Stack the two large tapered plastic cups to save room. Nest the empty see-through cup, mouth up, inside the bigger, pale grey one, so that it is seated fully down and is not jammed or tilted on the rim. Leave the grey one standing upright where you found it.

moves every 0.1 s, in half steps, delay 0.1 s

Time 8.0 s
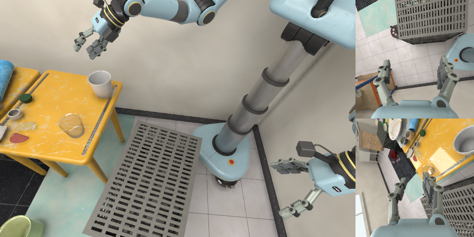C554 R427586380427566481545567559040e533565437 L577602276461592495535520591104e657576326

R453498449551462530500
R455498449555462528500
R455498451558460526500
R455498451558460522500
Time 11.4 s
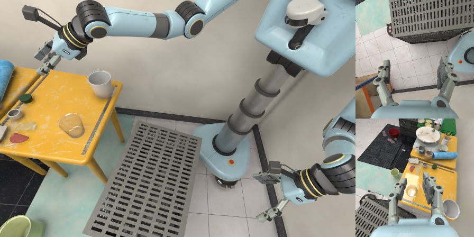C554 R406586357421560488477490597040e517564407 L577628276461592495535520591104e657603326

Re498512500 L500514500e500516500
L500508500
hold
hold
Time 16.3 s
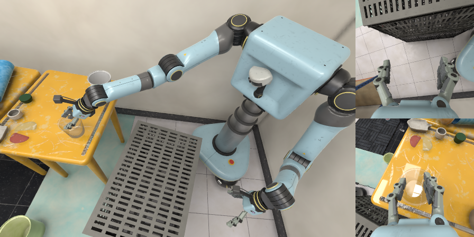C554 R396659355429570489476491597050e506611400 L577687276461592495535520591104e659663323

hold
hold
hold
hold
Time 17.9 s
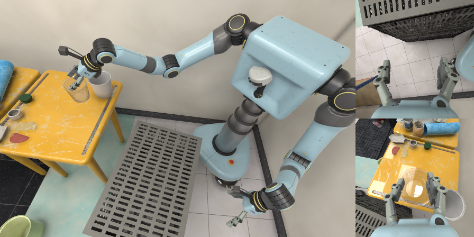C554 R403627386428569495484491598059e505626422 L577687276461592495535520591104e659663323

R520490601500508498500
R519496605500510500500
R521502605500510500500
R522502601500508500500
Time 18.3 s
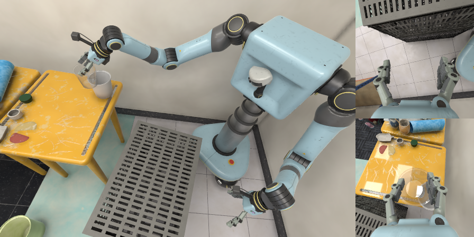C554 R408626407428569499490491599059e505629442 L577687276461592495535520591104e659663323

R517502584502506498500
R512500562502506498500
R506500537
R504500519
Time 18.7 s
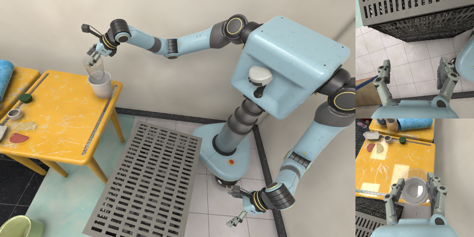C554 R411626422428569503495491599059e507626462 L577687276461592495535520591104e659663323

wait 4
R500500502
hold
hold
R502498500
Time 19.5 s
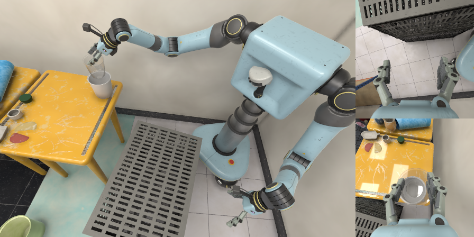C554 R411626423428570503495490599059e507625465 L577687276461592495535520591104e658663323

R502502500
R500524498
R500552498
R500574496
R500584496
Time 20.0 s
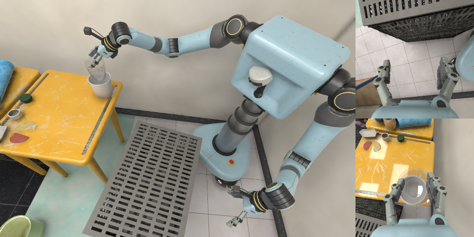C554 R411631423428570503495490599059e509627465 L577687276461592495535520591104e659663323

R500584496
R500576500
R502564500
R502552500
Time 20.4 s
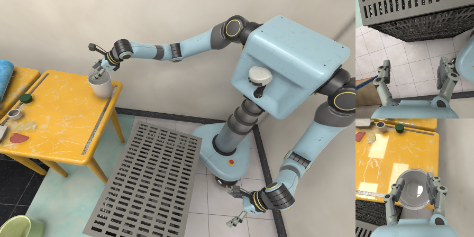C554 R411649422428570503495490599059e514634465 L577687276461592495535520591104e659663323

R502538500
R502522500
R502508500
hold
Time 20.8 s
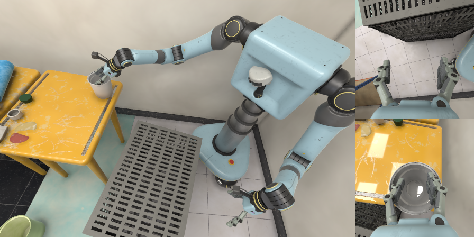C554 R411657423428569503495490599059e516637465 L577687276461592495535520591104e659663323

hold
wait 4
R500498500500500500490
R500498500500500500490
R500498500500500500490
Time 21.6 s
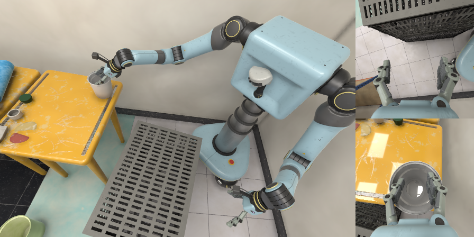C554 R411657422428570503495490599058e516637465 L577687276461592495535520591104e659663323

R502498500500500500488
hold
hold
hold
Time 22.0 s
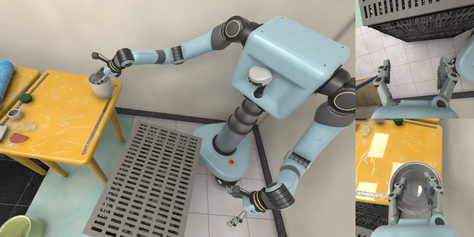C554 R411657422428570503495490599041e516637465 L577687276461592495535520591104e659663323

hold
R504484500
R512458501
R522430500500500502500
R534416500499500506500
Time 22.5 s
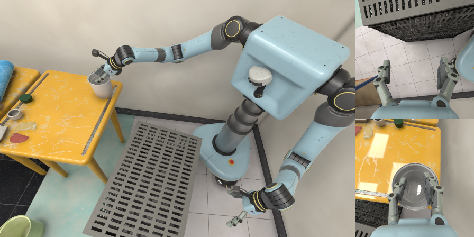C554 R413652422428569503495490599041e516636466 L577687276461592495535520591104e659663323

R546412501499500512540
R556414500500500518540
R556428500500500518540
R546446499500500516540
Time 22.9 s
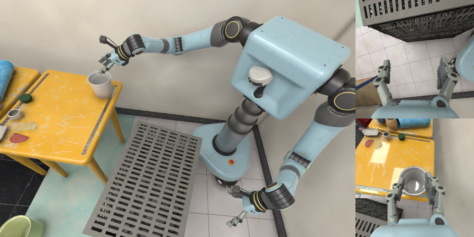C554 R423634422421562503496490599057e515629476 L577687276461592495535520591104e658663323

R530466499499500510540
R514484499
hold
hold
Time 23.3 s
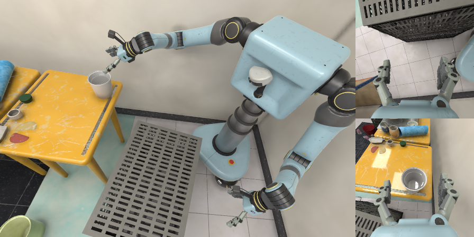C554 R428628422418557503496490599104e516624483 L577687276461592495535520591104e659663323

hold
hold
hold
hold
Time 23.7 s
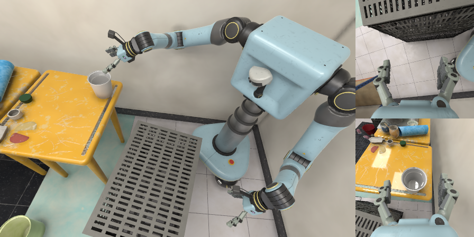C554 R428628422418557503496490599104e516624482 L577687276461592495535520591104e659663323

hold
hold
hold
hold
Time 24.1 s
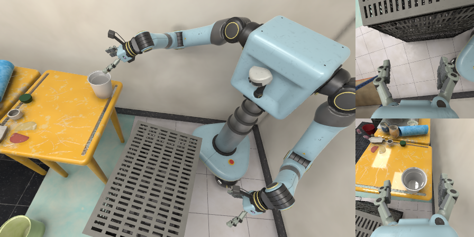C554 R428628422418557503496490599104e516624482 L577687276461592495535520591104e658663323

done
